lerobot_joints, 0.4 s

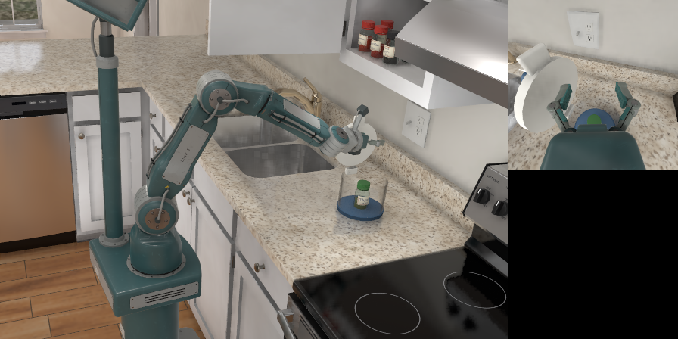R joints 15 19 100 113 35 54, 678 -63 245, 93 30 -20, 31 -95 1, 63. Camera -442 -1406 930, 43 79 -43, 89 -45 6
{"j1.pos": 14.8, "j2.pos": 19.3, "j3.pos": 100.0, "j4.pos": 113.1, "j5.pos": 35.2, "j6.pos": 54.2, "grip.pos": 90}

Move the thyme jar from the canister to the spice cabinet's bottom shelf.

{"j1.pos": 14.4, "j2.pos": 19.2, "j3.pos": 96.8, "j4.pos": 78.0, "j5.pos": 28.8, "j6.pos": 86.0, "grip.pos": 90}
